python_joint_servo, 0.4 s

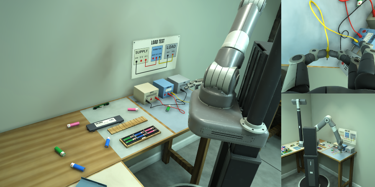R joints 111 42 11 116 33 34 -138, 83 -485 66, 44 -9 -90, 88 -18 45, 4, tips 0 -16 158, 30 103 172, 0 11 161, -30 104 172. Torso joints 835. Base. Camera 217 894 753, 17 -87 -47, -97 -23 6
arm.servo_j([1.946, 0.738, 0.193, 2.031, 0.581, 0.591, -2.414])
arm.gripper.move(0.004)
arm.move_thumb(0.000, -0.016, 0.158)
arm.move_index(0.030, 0.103, 0.172)
arm.move_middle(0.000, 0.011, 0.161)
arm.move_ring(-0.030, 0.104, 0.172)
torso.move(0.835)
base.move(0.000, 0.000, 0.000)

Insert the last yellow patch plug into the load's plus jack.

arm.servo_j([1.853, 0.853, 0.068, 1.783, 0.455, 1.001, -2.731])
arm.gripper.move(0.000)
arm.move_thumb(0.000, -0.012, 0.156)
arm.move_index(0.030, 0.108, 0.169)
arm.move_middle(0.000, 0.007, 0.158)
arm.move_ring(-0.030, 0.108, 0.169)
